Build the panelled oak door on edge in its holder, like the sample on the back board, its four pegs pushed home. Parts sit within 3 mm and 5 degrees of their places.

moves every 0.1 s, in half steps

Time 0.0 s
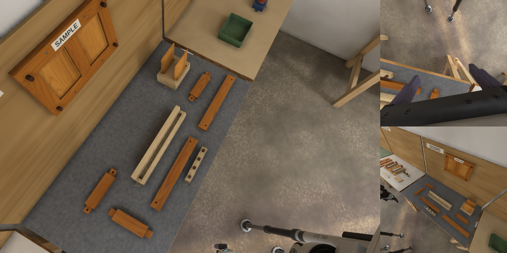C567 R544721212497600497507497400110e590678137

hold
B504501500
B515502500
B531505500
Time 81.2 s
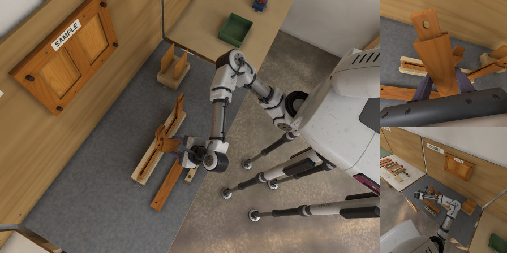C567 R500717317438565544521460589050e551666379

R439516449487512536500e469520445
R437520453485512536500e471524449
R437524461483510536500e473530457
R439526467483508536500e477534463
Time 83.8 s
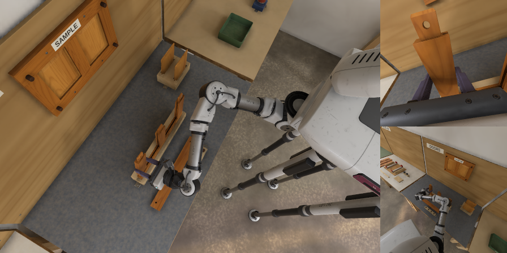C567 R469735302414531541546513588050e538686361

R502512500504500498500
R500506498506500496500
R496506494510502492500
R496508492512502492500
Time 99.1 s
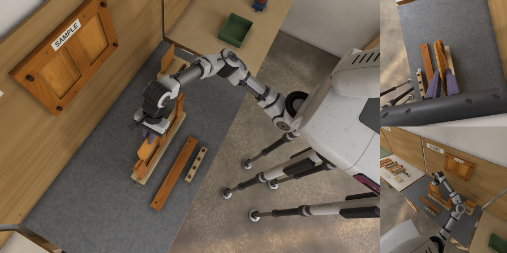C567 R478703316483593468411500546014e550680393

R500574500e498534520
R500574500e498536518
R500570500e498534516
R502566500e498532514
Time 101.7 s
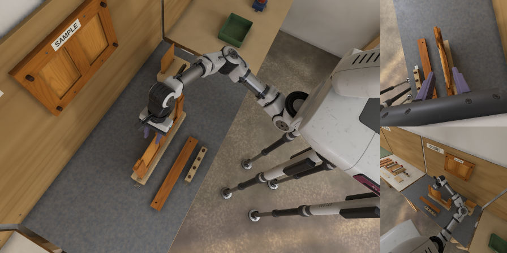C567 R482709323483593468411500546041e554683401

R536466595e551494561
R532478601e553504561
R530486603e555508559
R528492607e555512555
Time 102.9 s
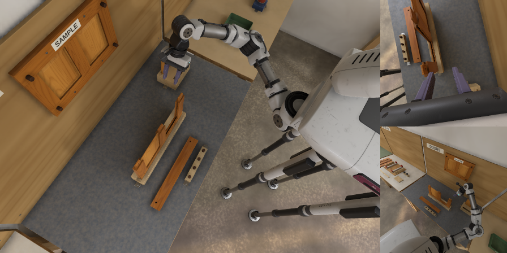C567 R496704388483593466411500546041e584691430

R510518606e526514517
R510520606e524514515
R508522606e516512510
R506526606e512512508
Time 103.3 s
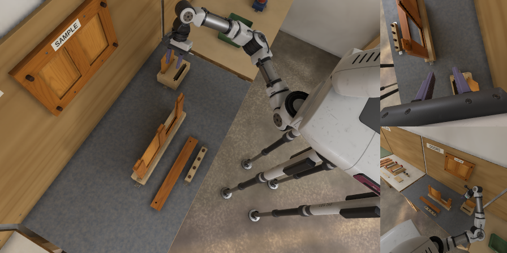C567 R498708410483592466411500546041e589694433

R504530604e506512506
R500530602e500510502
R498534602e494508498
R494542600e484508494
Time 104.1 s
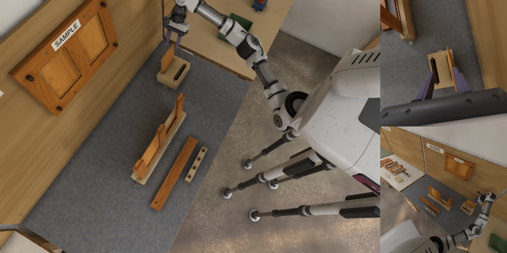C567 R496726450483592465411501546041e583699431

R485544532
R490524514
hold
R498500500
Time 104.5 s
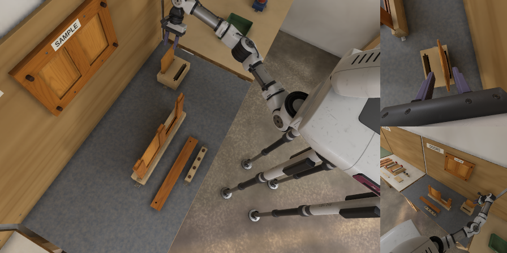C567 R493732454483592465411501546041e579701429

hold
R498502500
R494516494
R490532486
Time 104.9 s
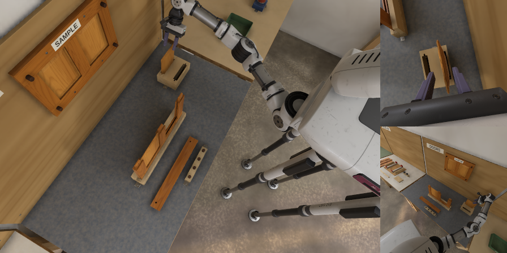C567 R493734453483592466411500546041e579701429

R490542482
R488544482500500502500e510522510
R490540484
R494534488
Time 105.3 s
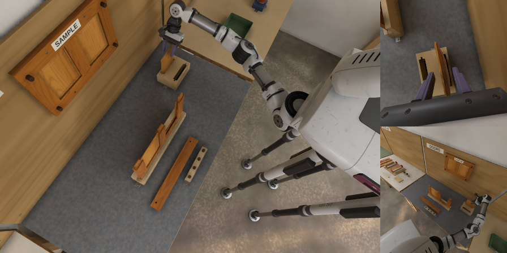C567 R491743450482592466411500546041e581706431

R496522494
R498508498
hold
R500498500500500500460
R500500500
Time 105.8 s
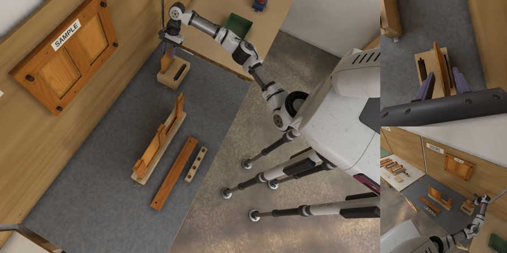C567 R490745449482592466411500546041e581708431

hold
hold
hold
hold
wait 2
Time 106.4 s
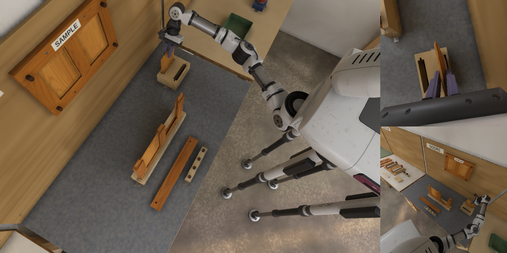C567 R490745449482592466411500546014e581708431

R500480500
R500456500
R500424500
R500404498
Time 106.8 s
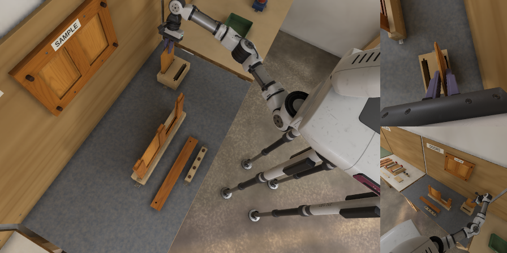C567 R490734449482592466411500546014e580704430

R502396486
R503398468e498444488
R503404450e508450494
R505412434e514460498
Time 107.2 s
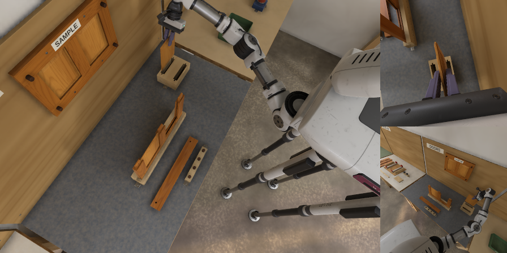C567 R491714441482592466411500546014e579693428

R506420424e516470500
R506426418e512472498
R506428414e508472496
R506432410e506472494
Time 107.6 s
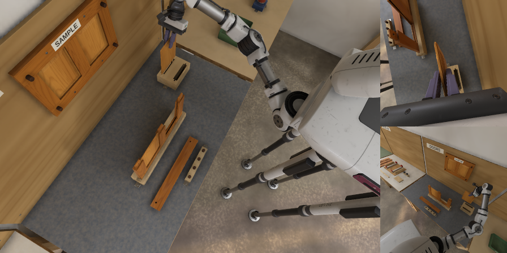C567 R492698424482592466411500546014e581687428

R506434410e502472490
R506438408e498472488
R506442406498500500500e496472486
R506444404
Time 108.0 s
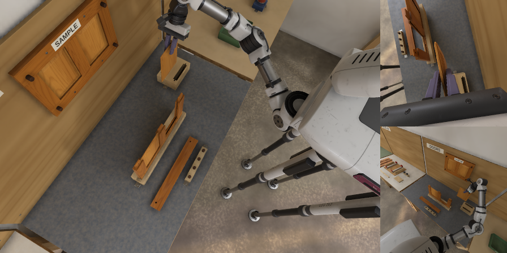C567 R494686405482592466411500546014e581681425

R506448402
R506450400500500500500
R506454400e487468476
R508456398e487468474
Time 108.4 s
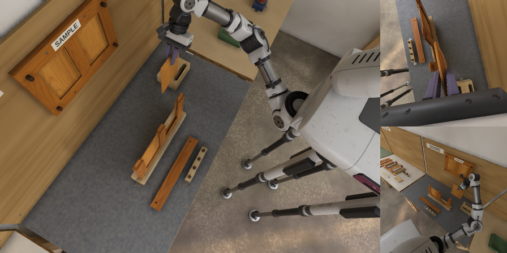C567 R496676385482592466411500546014e579675421

R508464396e485472474
R506472394e481476472
R506488396e483482476
R506504402e482492482
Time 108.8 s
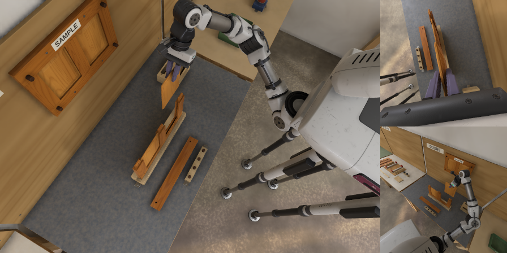C567 R497672363482592466411500546014e575670415

R506518426e486502492
R503526454e492510500
R500520480e496510502
Re500504502
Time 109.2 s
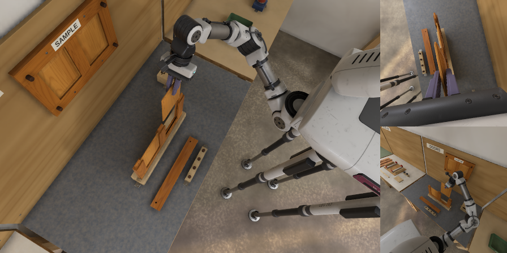C567 R498676354482592466411500546014e573671414

hold
hold
R500510500
R502520498
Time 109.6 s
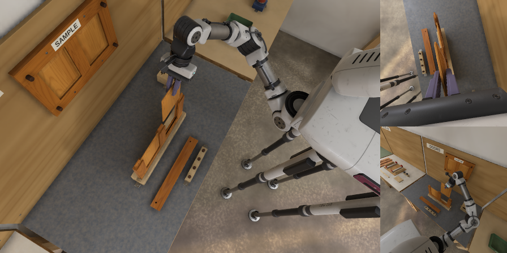C567 R498677354482592466411500546014e573671415

R502526498
R500528500
R500532500
R500532500
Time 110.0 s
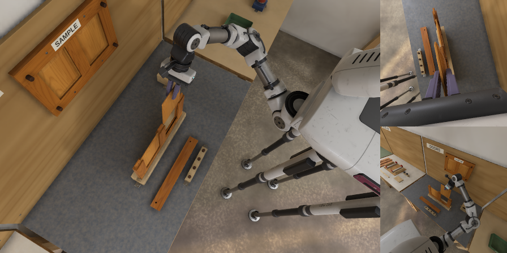C567 R498684354482592466411500546014e573675417

R500526500e506512510
R502520500e506504506
R502516500
R500516502
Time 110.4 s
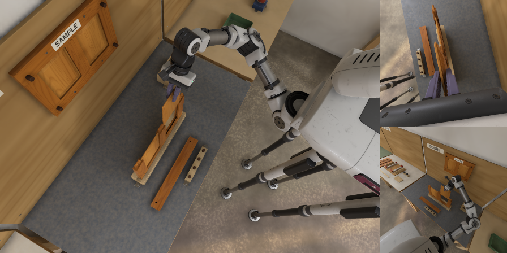C567 R498686353482592466411499546014e574676418

hold
R498516504
hold
hold
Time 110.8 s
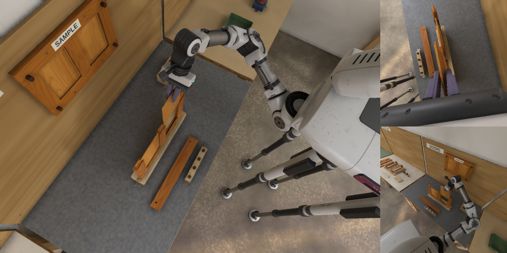C567 R498687353481592465411500546014e574677419

R500506506
R500498506
R500492504
R500486502500498500500
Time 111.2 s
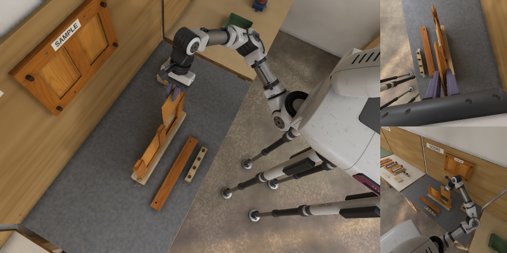C567 R498686354482592465411500546014e574677419

hold
R500494500
R500498500
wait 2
R500498500496502502500
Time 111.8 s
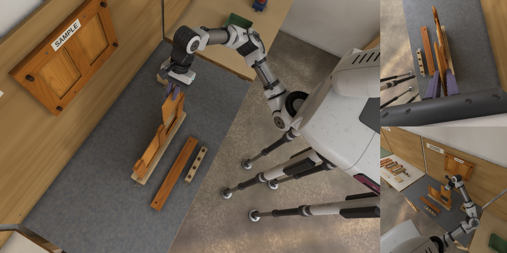C567 R498685354482592465411500546013e574676418

R500500500492502504500
R500504500492500504500
R500510500
R500514500498500502500
